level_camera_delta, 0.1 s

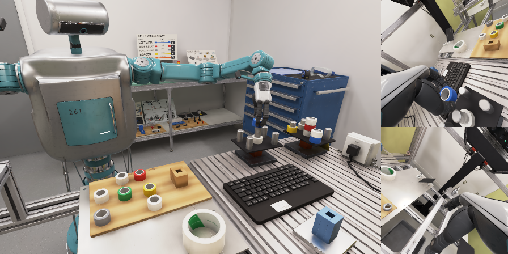R -436 113 399, 0 100 0, 43 0 -90, 96, tips 15 -12 123, 21 106 124, 4 106 125. L 244 276 733, -1 100 0, 4 0 100, 34, tips 15 -23 124, 24 -71 125, 7 -72 125. Camera 453, 0 38 92, 100 0 0

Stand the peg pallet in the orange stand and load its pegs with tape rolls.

R500500500500500500500 L549509514501498499486t501488498i499506499m500506499
